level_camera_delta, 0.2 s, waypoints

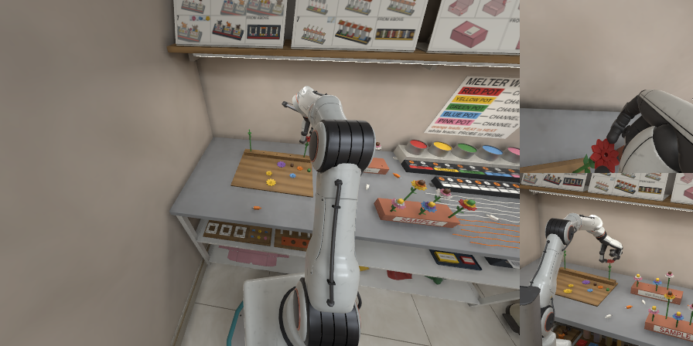R 262 536 786, 0 100 0, 73 0 68, 23, tips 24 35 154, 24 96 156, 9 64 89, -14 61 79, -31 60 72. Base. Camera 689, 0 71 71, 100 0 0

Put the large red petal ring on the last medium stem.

R500512500500500500484t500505498i501495498m500499501r500500500l501499501 B501501500
